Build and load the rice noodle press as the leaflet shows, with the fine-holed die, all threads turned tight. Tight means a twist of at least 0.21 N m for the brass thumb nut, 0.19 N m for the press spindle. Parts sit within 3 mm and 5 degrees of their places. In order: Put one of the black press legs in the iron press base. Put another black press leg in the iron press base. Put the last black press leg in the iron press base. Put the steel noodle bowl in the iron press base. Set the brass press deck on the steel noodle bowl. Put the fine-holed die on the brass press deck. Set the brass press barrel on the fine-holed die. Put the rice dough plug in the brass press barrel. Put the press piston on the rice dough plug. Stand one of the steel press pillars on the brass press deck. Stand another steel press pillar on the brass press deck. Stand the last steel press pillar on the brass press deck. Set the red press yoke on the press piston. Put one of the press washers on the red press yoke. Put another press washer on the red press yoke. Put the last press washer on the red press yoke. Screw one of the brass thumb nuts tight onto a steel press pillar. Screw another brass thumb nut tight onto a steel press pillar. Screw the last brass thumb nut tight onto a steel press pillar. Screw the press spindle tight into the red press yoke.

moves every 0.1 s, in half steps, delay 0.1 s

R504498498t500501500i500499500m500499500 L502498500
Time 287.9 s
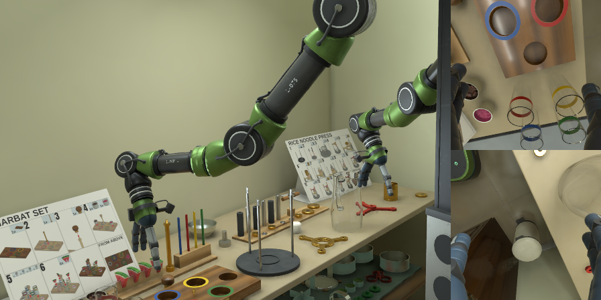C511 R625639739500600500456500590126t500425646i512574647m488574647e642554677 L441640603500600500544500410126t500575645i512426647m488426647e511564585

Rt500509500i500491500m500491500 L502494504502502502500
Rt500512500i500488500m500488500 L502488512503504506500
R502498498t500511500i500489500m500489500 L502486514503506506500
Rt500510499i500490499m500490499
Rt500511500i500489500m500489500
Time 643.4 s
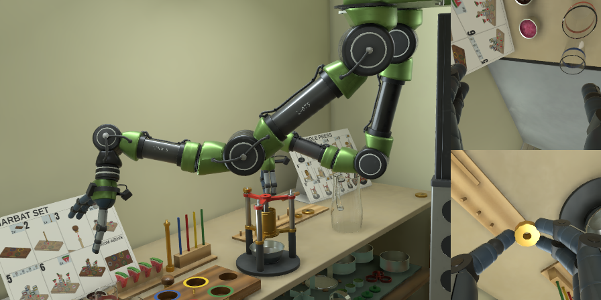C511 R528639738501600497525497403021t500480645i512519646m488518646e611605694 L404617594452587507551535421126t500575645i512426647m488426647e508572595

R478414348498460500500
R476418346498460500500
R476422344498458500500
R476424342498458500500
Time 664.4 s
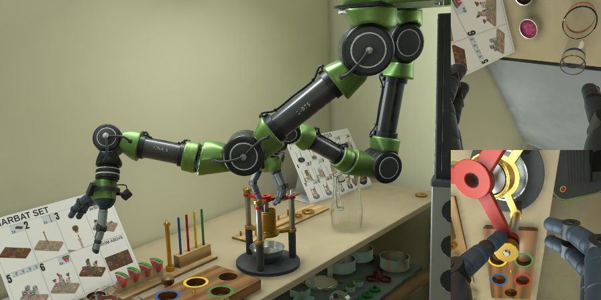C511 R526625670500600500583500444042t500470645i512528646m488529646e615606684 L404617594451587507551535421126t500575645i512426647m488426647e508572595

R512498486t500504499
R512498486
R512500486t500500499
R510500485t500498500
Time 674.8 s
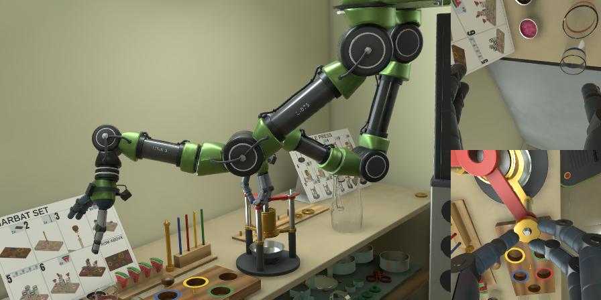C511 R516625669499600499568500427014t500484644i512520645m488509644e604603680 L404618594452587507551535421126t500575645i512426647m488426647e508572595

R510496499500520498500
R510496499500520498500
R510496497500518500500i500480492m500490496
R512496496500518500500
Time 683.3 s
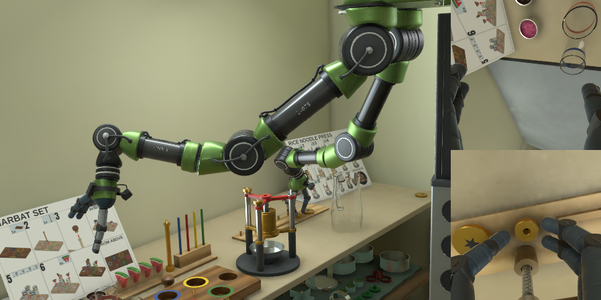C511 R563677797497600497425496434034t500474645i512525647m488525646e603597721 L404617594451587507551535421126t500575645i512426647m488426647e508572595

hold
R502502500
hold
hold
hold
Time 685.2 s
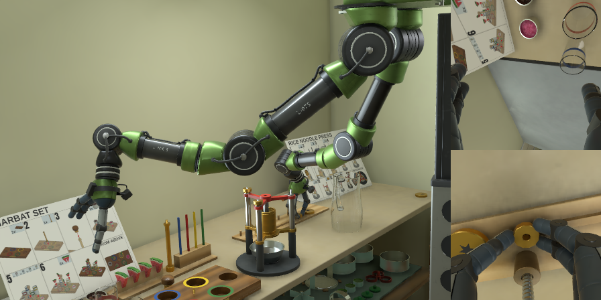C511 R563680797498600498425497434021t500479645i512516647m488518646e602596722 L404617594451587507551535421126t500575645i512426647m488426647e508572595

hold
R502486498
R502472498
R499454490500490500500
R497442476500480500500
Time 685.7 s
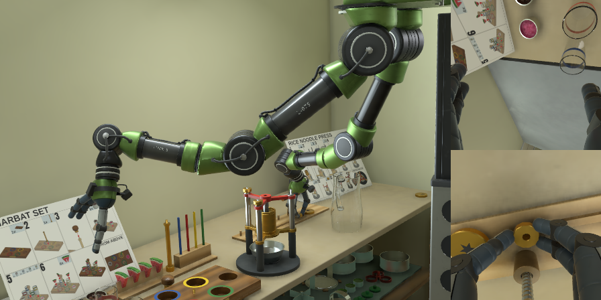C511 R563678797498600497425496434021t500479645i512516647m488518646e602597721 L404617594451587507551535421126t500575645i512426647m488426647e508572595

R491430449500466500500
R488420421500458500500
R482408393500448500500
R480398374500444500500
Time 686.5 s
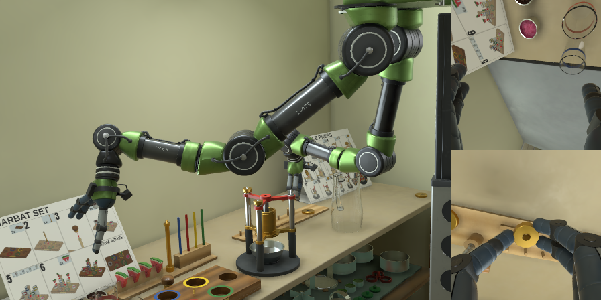C511 R557651769499600497463497407021t500479645i512516647m488518646e617606698 L404617594452587507551535421126t500575645i512426647m488426647e508572595

R475396350498440500500
R474398348498440500500
R474398346498440500500
R474402344498440500500
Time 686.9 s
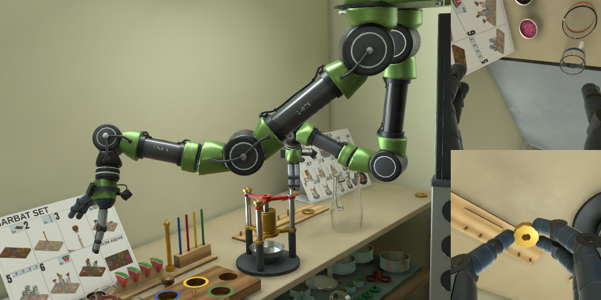C511 R553634745500600497496497400021t500479645i512516647m488518646e624607690 L404617594452587507551535421126t500575645i512426647m488426647e508572595

R474404344498438500500
R474408342496436501500
R471416340496434501500
R472428342496432501500
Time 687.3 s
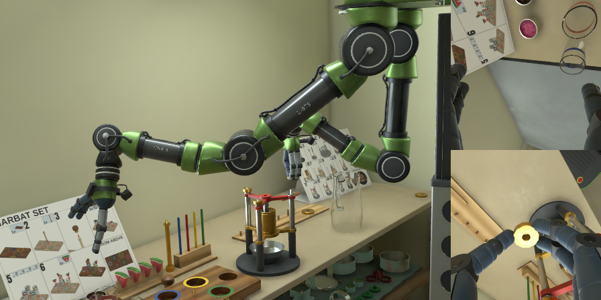C511 R548619720501600498529498404021t500479645i512516647m488518646e626607689 L404617594451587507551535421126t500575645i512426647m488426647e508572595

R476456358498434500500
R481484381498440500500
R490516421498454500500
R494532456496470501500
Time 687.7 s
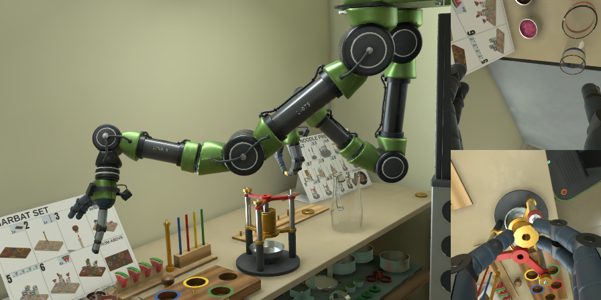C511 R544610696502600498562498421021t500479645i512516647m488518646e622607688 L404618594452587507551535421126t500575645i512426647m488426647e508572595

R500530484
hold
hold
hold
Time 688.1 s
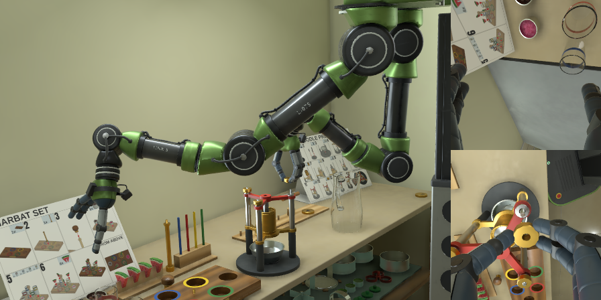C511 R543614691502600497572496430021t500479645i512516647m488518646e625607688 L404617594451587507551535421126t500575645i512426647m488426647e508572595

R502500500500500500500
R502498500
R502500502
R504504503
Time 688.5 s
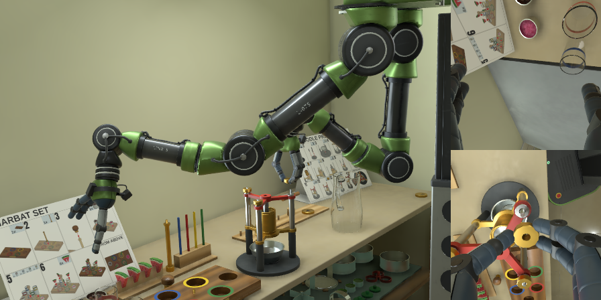C511 R543615691502600497572496430021t500479645i512516647m488518646e626607688 L404618594452587508551535421126t500575645i512426647m488426647e508572595

R507508505
R509510507
R509510509
R509510509
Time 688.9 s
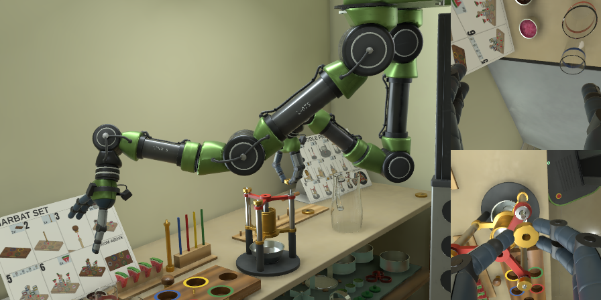C511 R543616691503600497572496430021t500479645i512516647m488518646e627607688 L404618594452587507551535421126t500575645i512426647m488426647e508572595

R509510509
R509510509
R509512509
R507512505
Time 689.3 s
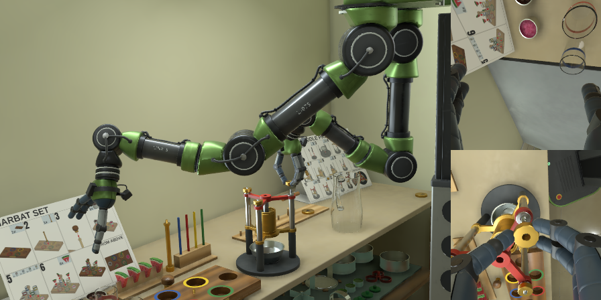C511 R544617693502600497572496430021t500479645i512516647m488518646e629607688 L404618594452587508551535421126t500575645i512426647m488426647e508572595

R504514503
R502512502
R502514502
R504512501
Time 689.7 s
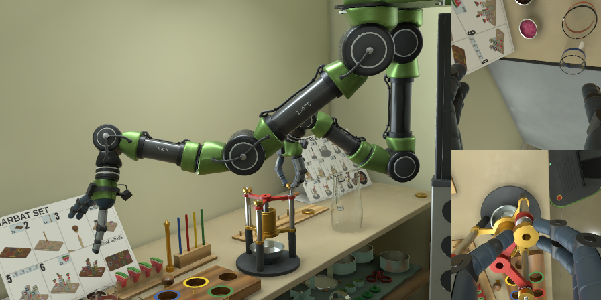C511 R545620693502600497572496430021t500479645i512516647m488518646e631607688 L404618594451587507551535421126t500575645i512426647m488426647e508572595

R504514501
R504512499
R502512500
R502512500
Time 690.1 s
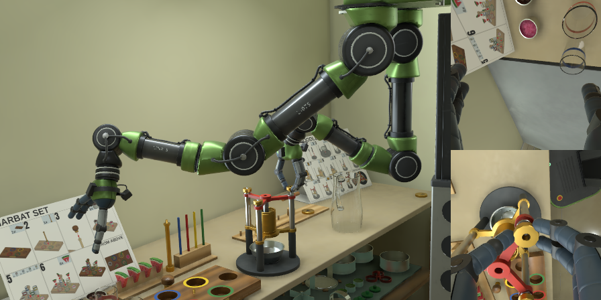C511 R545622693503600497572496430021t500479645i512516647m488518646e632607688 L404618594452587507551535421126t500575645i512426647m488426647e508572595

R502514502
R502514502
R502510500
R504498499
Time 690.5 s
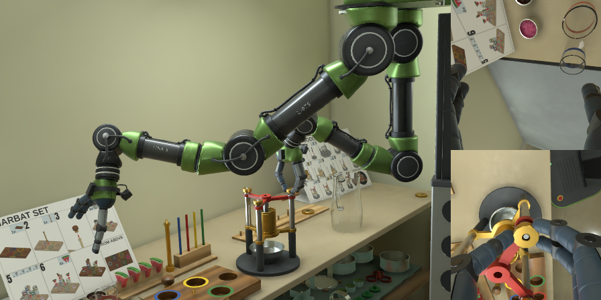C511 R545624694502600497572496430021t500479645i512516647m488518646e633607688 L404617594451587507551535421126t500575645i512426647m488426647e508572595

hold
hold
R502498500
hold
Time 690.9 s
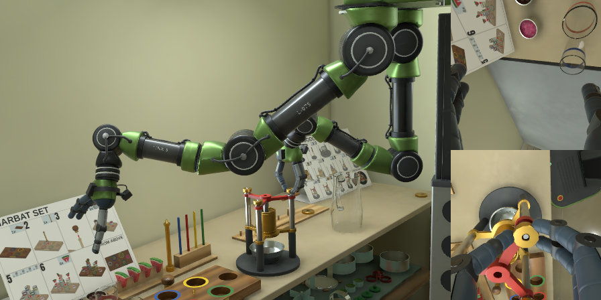C511 R545624694502600497572496430021t500479645i512516647m488518646e633607688 L404618594452587507551535421126t500575645i512426647m488426647e508572595

hold
R504500498t500504499i500497499m500496499
R507500493502500502500t500501500i500499500m500499500
R511500491505500505500t500499500i500502500m500502500
R515500490t500498500i500503500m500503500
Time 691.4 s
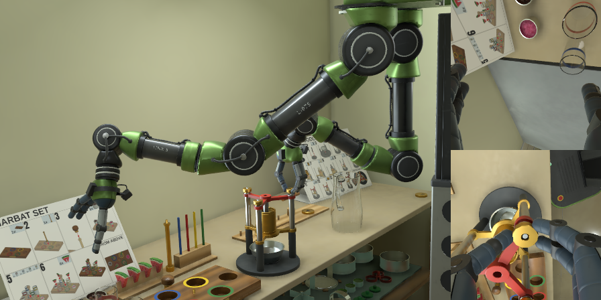C511 R545624693502600498572497430023t500477646i512516647m488518646e633607688 L404618594452587507551535421126t500575645i512426647m488426647e508572595

R517500494504500503500t500498499i500505500m500505500
R520500497t500495499i500511500m500509500
R520500499t500495499i500510500m500509500
R520500501t500496499i500508500
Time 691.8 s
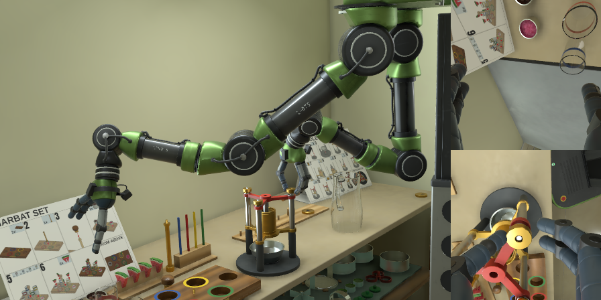C511 R547624692500600500572500430037t500469646i512523647m488524647e637607689 L404618594452587507551535421126t500575645i512426647m488426647e508572595

R521500503t500498500
R519500504
R519500504
R518500502t500502500
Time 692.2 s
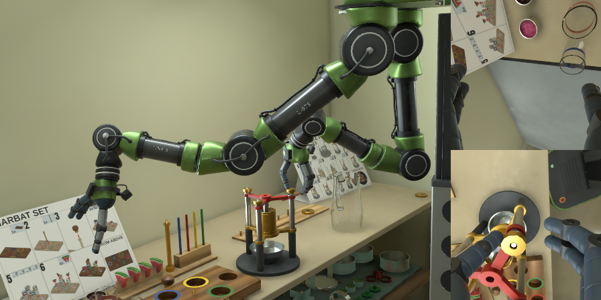C511 R550624693500600500572500430047t500465645i512529647m488529647e639606689 L404618594452587507551535421126t500575645i512426647m488426647e508572595

R518498498t500503500
R515498494t500504500
R515498492
R515500490t500504499
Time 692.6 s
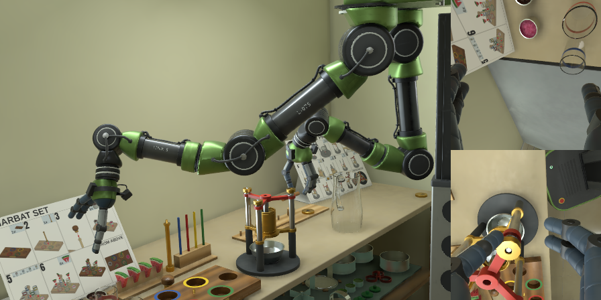C511 R552624692500600500571500430047t500465646i512529647m488529647e642606690 L404617594451587507551535421126t500575645i512426647m488426647e508572595

R517500490t500505499
R517500488t500506499
R515500488t500507499
R510498485t500507499
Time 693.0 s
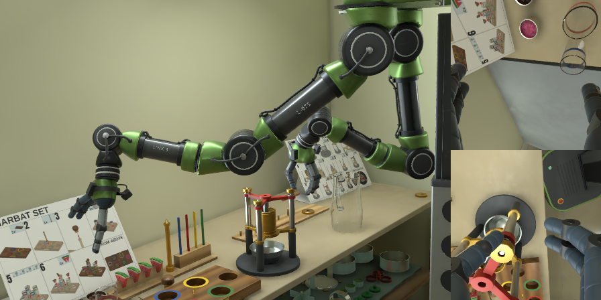C511 R554624691500600500571500430046t500466645i512529647m488529647e644606690 L404617594451587507551535421126t500575645i512426647m488426647e508572595

R508498483
R506498481
R504500481t500503500
R502500482t500501500
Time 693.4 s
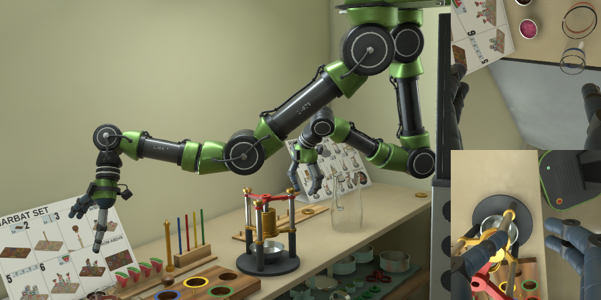C511 R556624689500600500571500430040t500472645i512529647m488529647e645605691 L404617594451587507551535421126t500575645i512426647m488426647e508572595

R502500484t500499501
R500500484t500498501
R498500486t500497501
R494500487t500497501
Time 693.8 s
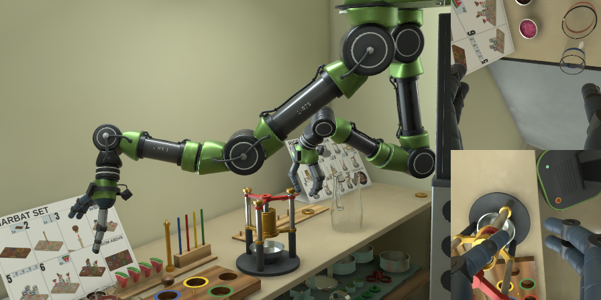C511 R556624686500600500571500430040t500472645i512529647m488529647e644605692 L404617594451587507551535421126t500575645i512426647m488426647e508572595

R492500487t500496500
R490500487t500495500
R488500487
R488500487t500494501
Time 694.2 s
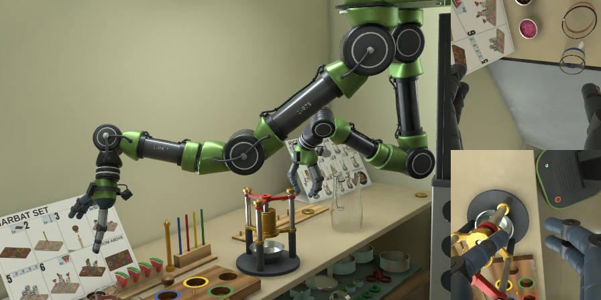C511 R555624684500600500571500430041t500471645i512529647m488529647e643606692 L404617594451587507551535421126t500575645i512426647m488426647e508572595

R489500491
R487500496t500494501
R486500500t500494501
R484500502t500493501
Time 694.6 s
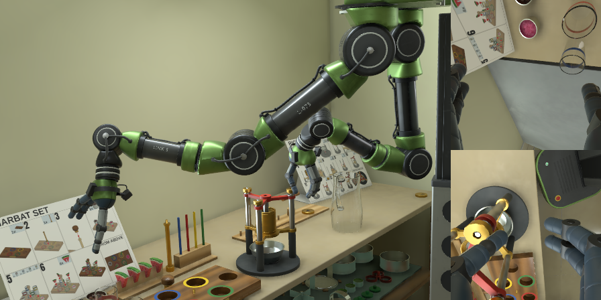C511 R553624683500600500571500430042t500470645i512529647m488529647e641606691 L404617594451587508551535421126t500575645i512426647m488426647e508572595

R484500502
R484500504t500492501
R485500506t500491501
R487500508
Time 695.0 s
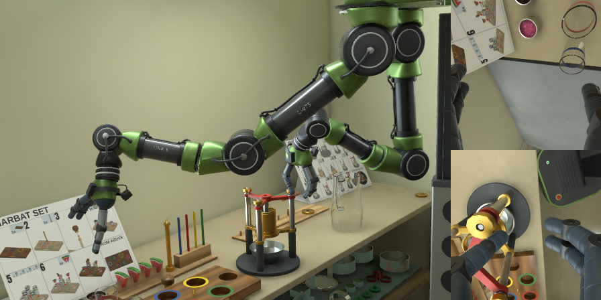C511 R550624682500600500572500430042t500470645i512529647m488529647e638606691 L404618594451587508551535422126t500575645i512426647m488426647e508572595

R489500511t500491501
R492502513
R492500515
R492500517
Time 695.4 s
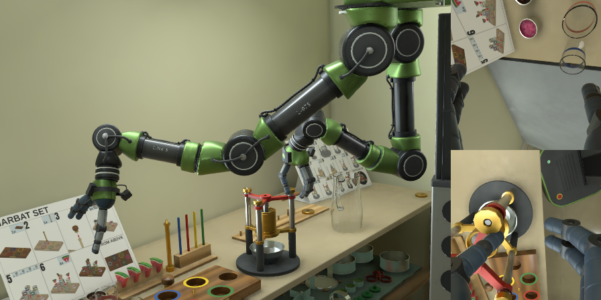C511 R548624683500600500572500430046t500466646i512529647m488529647e636607690 L404618594452587508551535421126t500575645i512426647m488426647e508572595

R492500517t500496500
R492500517t500498500
R496500517t500500499
R500500516t500501500
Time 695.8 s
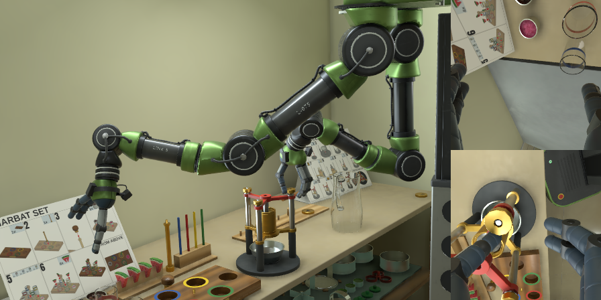C511 R546624686500600500572500430049t500463646i512529647m488529647e635607689 L404618594452587508551535421126t500575645i512426647m488426647e508572595

R504500516500500500500t500502500
R506498515t500503500
R506498515t500504500
R506498517t500505500
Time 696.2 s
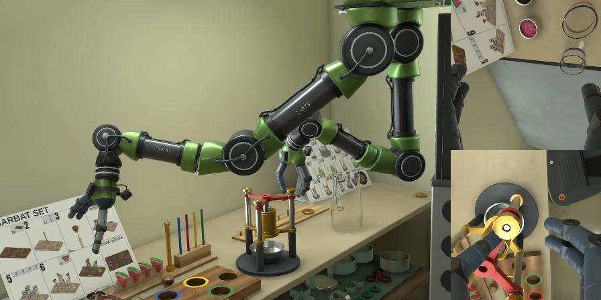C511 R546624688500600500572500430048t500464646i512529647m488529647e635607689 L404618594452587508551535421126t500575645i512426647m488426647e508572595

R506500517t500505499
R510500515t500505499
R514500512
R517498510t500504499
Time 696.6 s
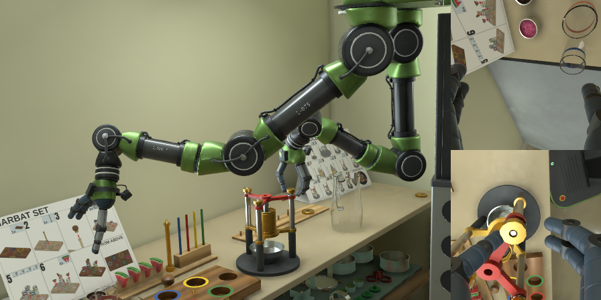C511 R546624690500600500572500431045t500467646i512529647m488529647e636607689 L404618594452587508551535421126t500575645i512426647m488426647e508572595

R519498510
R519498508t500505499
R519500508t500506499
R519500508t500507499
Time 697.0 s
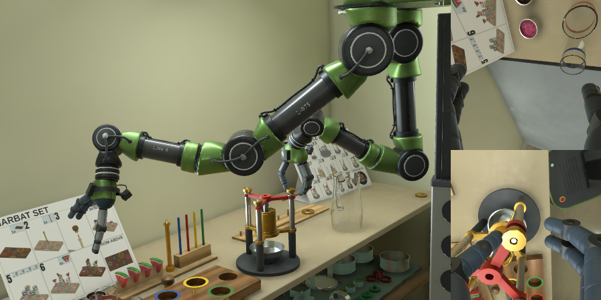C511 R548624692500600500572500430047t500465645i512529647m488529647e638606689 L404618594452587507551535421126t500575645i512426647m488426647e508572595

R521500503
R520500499t500508499
R520500495
R517498492
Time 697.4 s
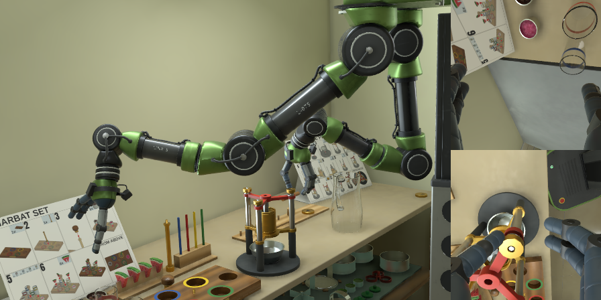C511 R551624693500600500572500430045t500467645i512529647m488529647e641606690 L404618594452587507551535421126t500575645i512426647m488426647e508572595

R517498490
R517498490t500507499
R517500488t500508499
R514500486
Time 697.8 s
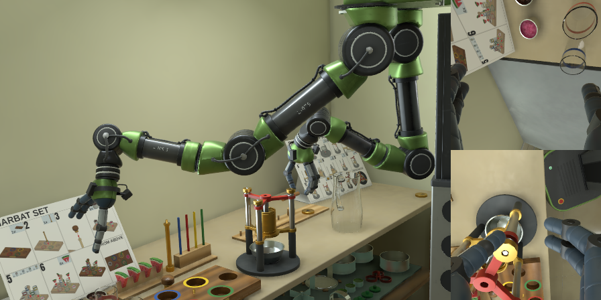C511 R554624692500600500571500430043t500469645i512529647m488529647e643606690 L404617594451587507551535421126t500575645i512426647m488426647e508572595

R510500485
R508498483t500503500
R506498483t500501500
R506498483t500499500
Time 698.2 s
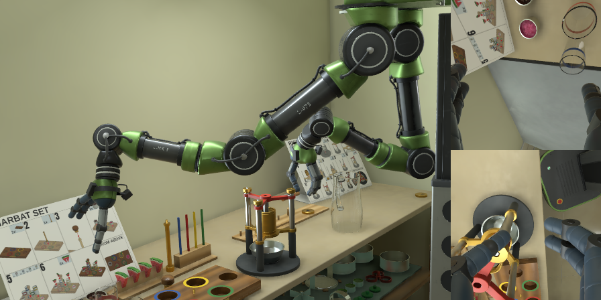C511 R555624690500600500571500430038t500474645i512529647m488529647e645605691 L404617594451587507551535421126t500575645i512426647m488426647e508572595

R506500483t500498501
R504500483t500497501
R502500484t500496501
R498500484t500496500
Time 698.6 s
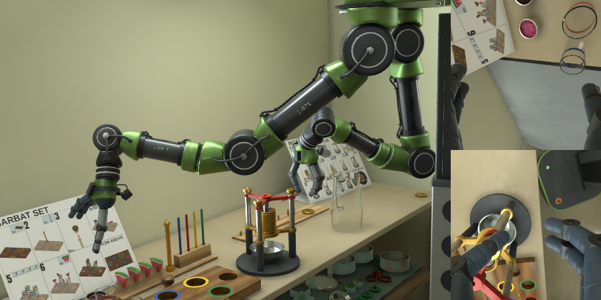C511 R556624688500600500571500430040t500472645i512529647m488529647e645605692 L404617594451587507551535421126t500575645i512426647m488426647e508572595

R494500485t500496500
R492500485t500496500
R490500483t500495500
R490500483t500494501
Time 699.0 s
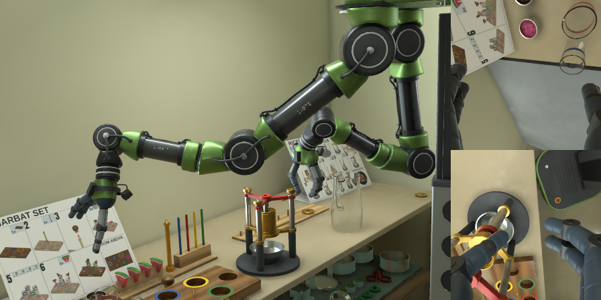C511 R556624685500600500571500430041t500471645i512529647m488529647e644606692 L404617594451587507551535421126t500575645i512426647m488426647e508572595

R488500487
R489500491t500493501
R487500496
R486500498t500493501
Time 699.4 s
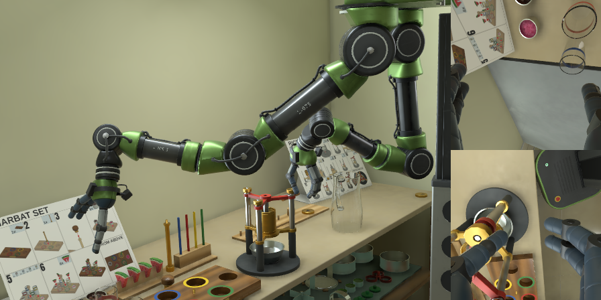C511 R554624683500600500572500430042t500471645i512529647m488529647e642606692 L404617594451587508551535421126t500575645i512426647m488426647e508572595

R484500498t500492501
R482500500
R482500500t500491501
R484500504t500490501
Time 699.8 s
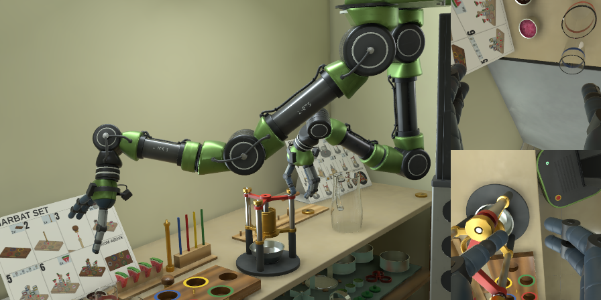C511 R551624682500600500572500430041t500471645i512529647m488529647e639606691 L404617594451587508551535422126t500575645i512426647m488426647e508572595

R487500508
R489500511t500491501
R492500513
R492500515
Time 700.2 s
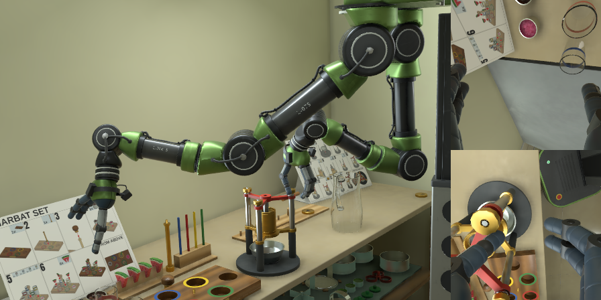C511 R549624683500600500572500431046t500466646i512529647m488529647e637607690 L404618594452587508551535422126t500575645i512426647m488426647e508572595

R492500515
R492500515t500496500
R494500515t500498500
R496500515t500501500
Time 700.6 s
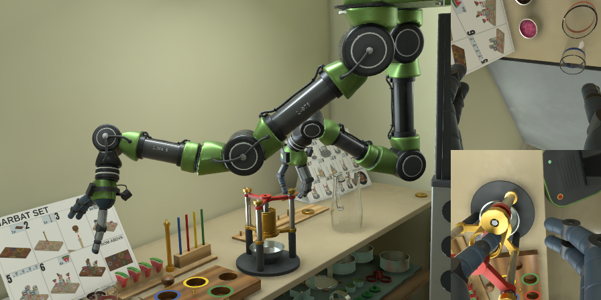C511 R547624685500600500572500431050t500463646i512529647m488529647e635607690 L404618594452587508551535421126t500575645i512426647m488426647e508572595

R500500516
R502500516t500502500
R504500516t500502500
R504500518t500503500
